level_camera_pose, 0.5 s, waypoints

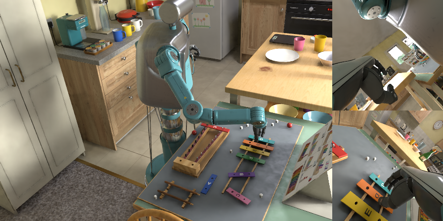R 362 1027 1279, 0 100 0, 53 0 85, 33, tips 15 23 124, 21 71 125, 4 71 125. L 129 917 2020, 50 64 -58, -42 76 49, 19, tips 16 -23 106, 17 -71 108, 7 -44 74. Base. Camera 1098, -5 54 84, 100 9 0
R590757570500600500553500585033t500500500i500500500m500500500 L532729755550564442458576549019t500500500i500500500m500500500 B500500500

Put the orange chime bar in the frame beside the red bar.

R590768570500600500552500585033i500499500 L532729755550564442458576549020
